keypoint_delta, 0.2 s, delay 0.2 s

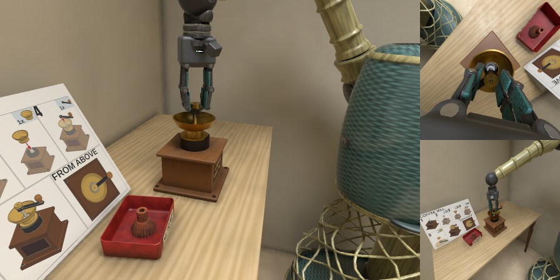R -30 160 624, 0 100 -1, -96 -1 -28, 36. Camera 388, 1 39 92, 100 -3 0

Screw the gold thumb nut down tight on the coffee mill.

R499501500469500536535500464
